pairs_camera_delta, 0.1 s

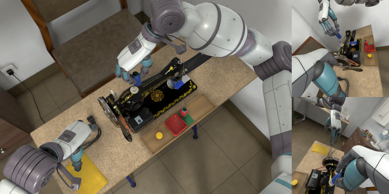R -32 -71 822, 5 42 91, -93 35 -11, 17, tips 22 38 153, 34 72 155, 9 79 154. L -190 156 784, 4 41 91, -31 87 -38, 83, tips 22 14 152, 22 -126 154, 8 -54 93. Base. Camera 1800, -3 -41 -91

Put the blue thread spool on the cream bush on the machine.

R: position x=-16 y=+0 z=+11 rotation rx=+0.2 ry=-1.0 rz=-0.6 grip=-4 thumb thumb_x=+0 thumb_y=+2 thumb_z=-1 index index_x=-1 index_y=-1 index_z=-1 middle middle_x=+0 middle_y=-2 middle_z=-1 | L: position x=+0 y=+0 z=+0 rotation rx=+0.1 ry=+0.1 rz=+0.0 grip=+1 thumb thumb_x=+0 thumb_y=+0 thumb_z=+0 index index_x=+0 index_y=-4 index_z=-2 middle middle_x=+0 middle_y=+0 middle_z=+0 | base forward=+0 left=+0 turn_left=+0.0
